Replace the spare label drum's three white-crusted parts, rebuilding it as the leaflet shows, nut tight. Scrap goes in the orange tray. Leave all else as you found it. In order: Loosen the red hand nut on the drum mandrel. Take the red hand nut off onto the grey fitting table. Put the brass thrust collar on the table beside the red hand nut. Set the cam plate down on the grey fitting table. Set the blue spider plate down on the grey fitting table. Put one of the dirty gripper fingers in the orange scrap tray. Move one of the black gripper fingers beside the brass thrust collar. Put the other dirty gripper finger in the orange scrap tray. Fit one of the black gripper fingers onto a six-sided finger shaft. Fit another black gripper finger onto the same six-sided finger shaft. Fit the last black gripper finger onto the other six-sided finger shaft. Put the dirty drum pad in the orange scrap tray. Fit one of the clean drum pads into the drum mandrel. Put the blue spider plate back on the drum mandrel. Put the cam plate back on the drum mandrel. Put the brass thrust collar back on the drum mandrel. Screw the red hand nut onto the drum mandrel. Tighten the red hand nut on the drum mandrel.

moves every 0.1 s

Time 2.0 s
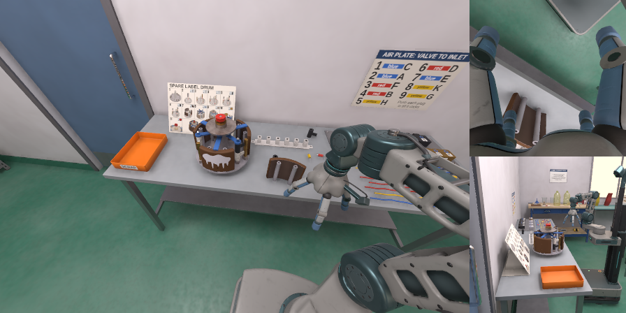C546 R569630326500600500404500529161t500407658i593500658m500593658r407500658e585552257

hold
R500497500
R500490500e500491500
R500482500e500482500
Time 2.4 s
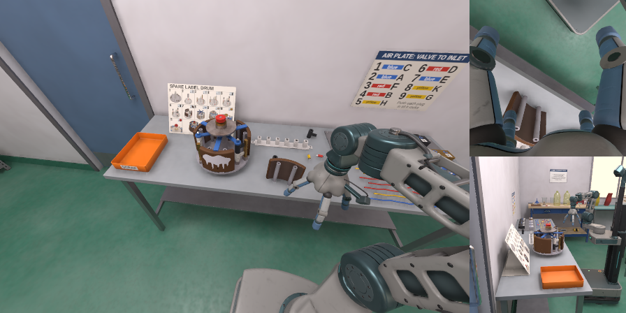C546 R569629326500600500404500529161t500407658i593500658m500593658r407500658e585553257

R500477500e500478500
R500475500e500479499
R500477500e500479500
R500484500e500479501
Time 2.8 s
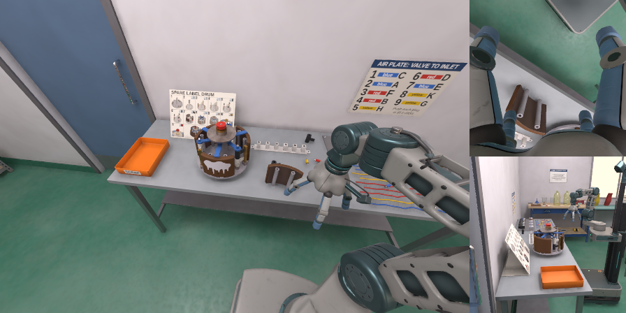C546 R569628326500600500404500529161t500407658i593500658m500593658r407500658e585553257

R500492500e500485501
R500498500
hold
hold
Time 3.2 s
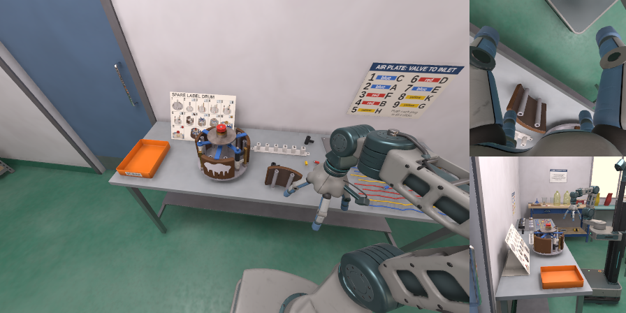C546 R569630326500600500404500529161t500407658i593500658m500593658r407500658e585552257

hold
hold
B500500504
B500500512
B500500521
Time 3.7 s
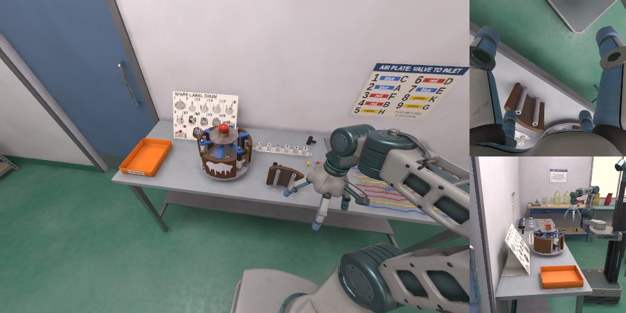C546 R569630326500600500404500529161t500407658i593500658m500593658r407500658e585552257

B500500530
B500500538
R499500500 B500500546
B500500553
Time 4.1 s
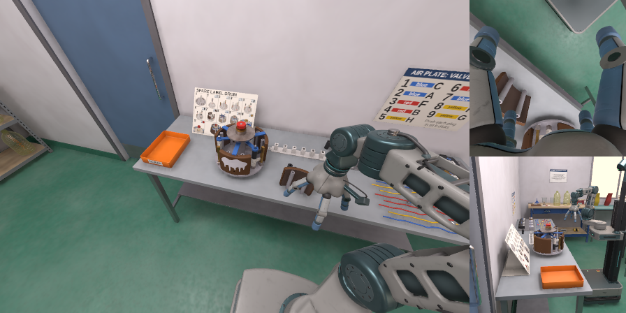C546 R569630326500600500404500529161t500407658i593500658m500593658r407500658e585552257

B500500559
B500500564
B500500569
B500500573
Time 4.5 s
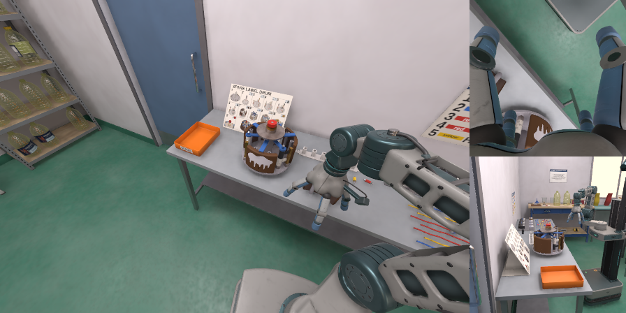C546 R569630326500600500404500529161t500407658i593500658m500593658r407500658e586552256

B500500577
B500500579
B500500580
B500500580
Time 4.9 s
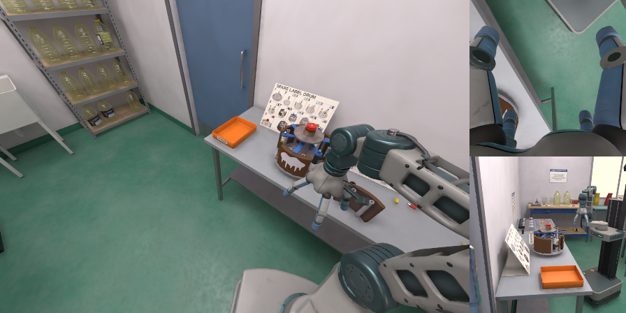C546 R569630326500600500404500529161t500407658i593500658m500593658r407500658e585552257

B500500579
B500500578
B500500575
B500500571
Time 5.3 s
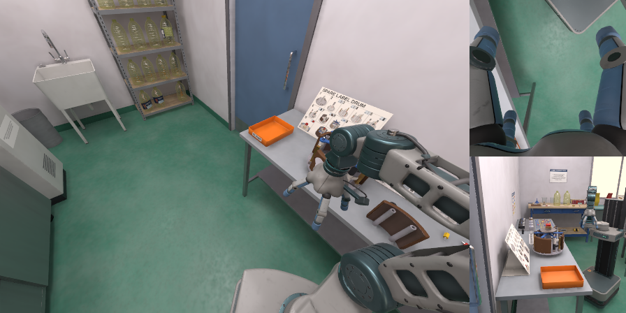C546 R569630326500600500404500529161t500407658i593500658m500593658r407500658e586552256

B500500565
B500500560
B500500554
B500500547
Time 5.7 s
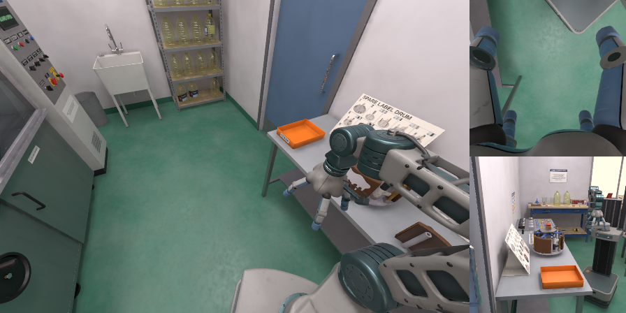C546 R569630326500600500404500529161t500407658i593500658m500593658r407500658e586552256

B500500539
B500500531
B500500522
R501500500 B500500514
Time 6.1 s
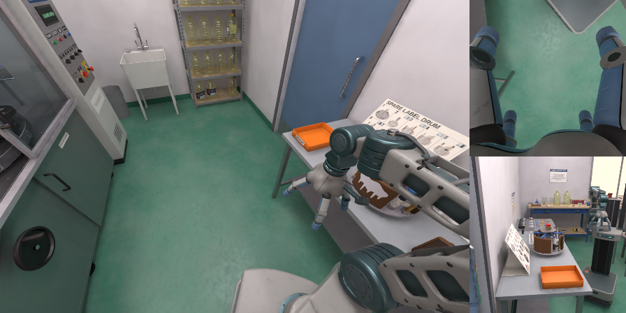C546 R569630326500600500404500529161t500407658i593500658m500593658r407500658e585552257

B501500504
B506500491
B516500474
B526499457
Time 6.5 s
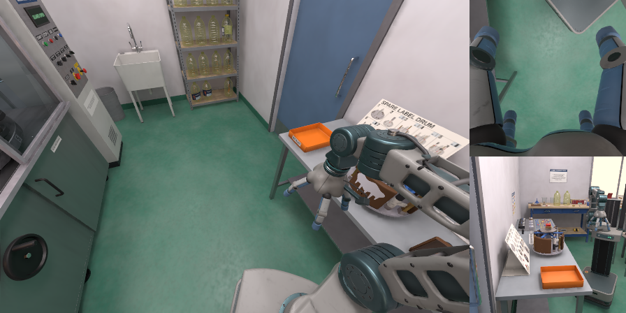C546 R569630326500600500404500529161t500407658i593500658m500593658r407500658e585552256

R502501502 B534498444
R502500500 B539498437
B540498438
B537498442
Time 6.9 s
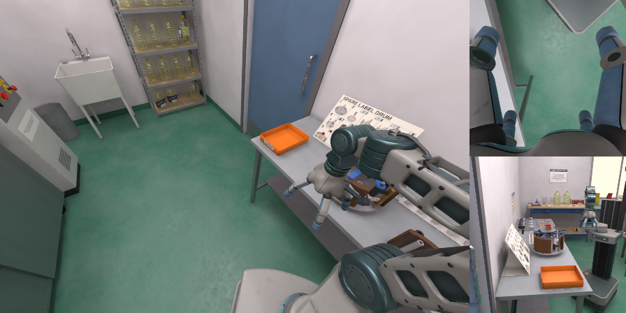C546 R569630326500600500404500529161t500407658i593500658m500593658r407500658e584552255

B531498451
B523499465
B512499484
R498499499 B504500497
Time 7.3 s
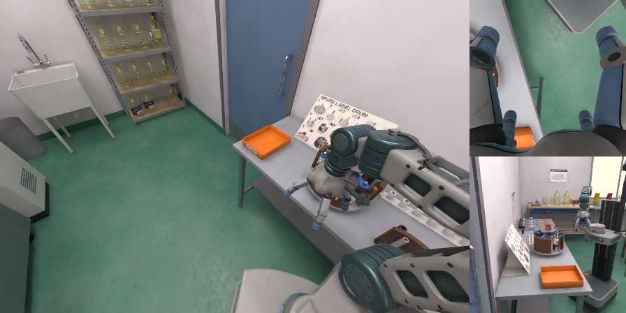C546 R569630326500600500404500529161t500407658i593500658m500593658r407500658e585552256

B501500500
B501500498
R500501501 B503500495
B504500492
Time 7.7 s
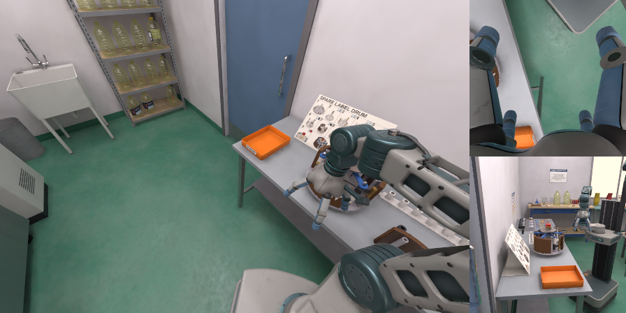C546 R569630326500600500404500529161t500407658i593500658m500593658r407500658e585552257

B505500491
B506500490
B506500489
B507500488
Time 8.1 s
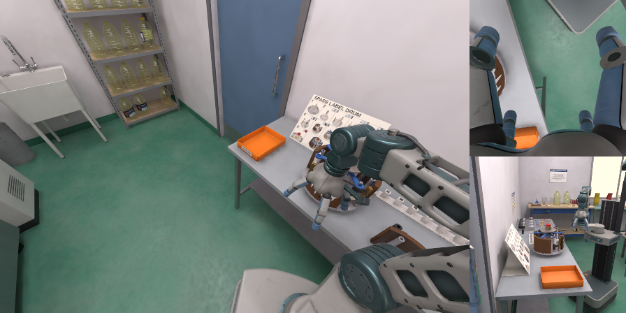C546 R569630326500600500404500529161t500407658i593500658m500593658r407500658e585552257

B508500487
B509500486
B509500485
B510500485
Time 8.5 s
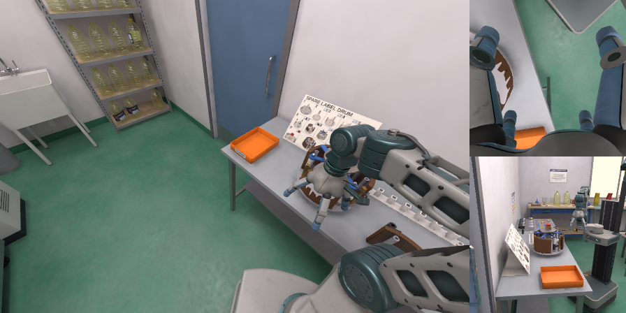C546 R569630326500600500404500529161t500407658i593500658m500593658r407500658e585552257

B510499485
B510499484
B510499484
B511499484
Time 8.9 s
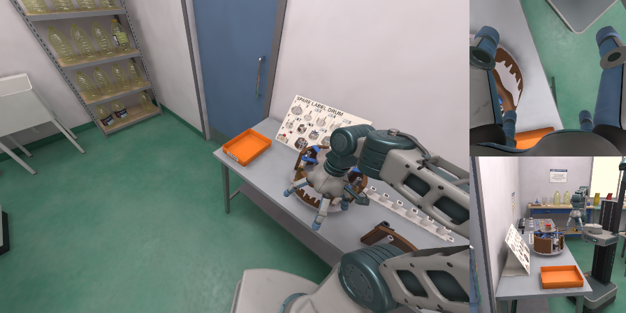C546 R569630326500600500404500529161t500407658i593500658m500593658r407500658e585552257

B511500485
B510500485
B510500485
B510499484
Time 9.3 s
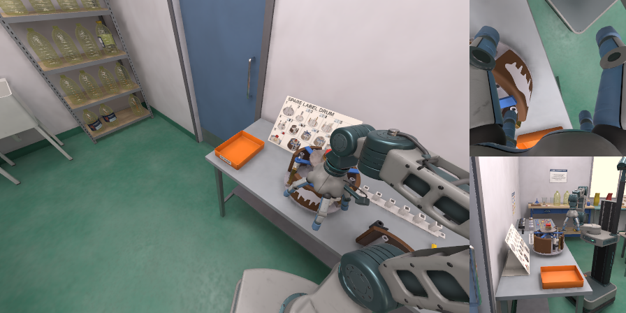C546 R569630326500600500404500529161t500407658i593500658m500593658r407500658e585552257

B509500485
B508500487
B508500488
B507500488
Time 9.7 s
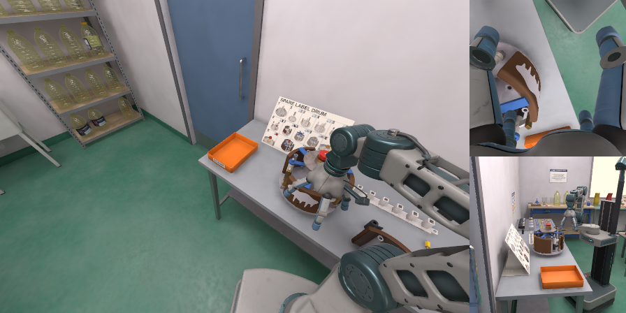C546 R569630326500600500404500529161t500407658i593500658m500593658r407500658e585552257

B506500490
B506500491
B505500492
B504500494
